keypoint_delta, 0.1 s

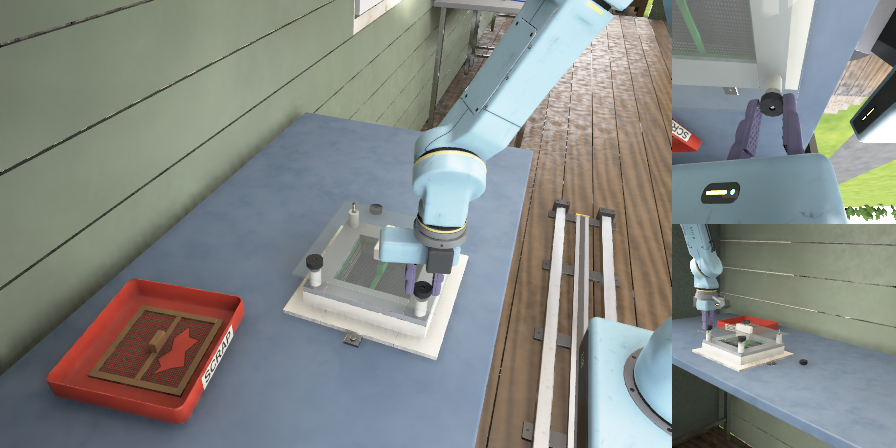R 136 486 528, 0 100 0, 99 -1 -11, 25. Base. Camera 585, 0 58 81, 100 0 0

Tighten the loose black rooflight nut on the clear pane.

R497500494527500507471500493 B500500500
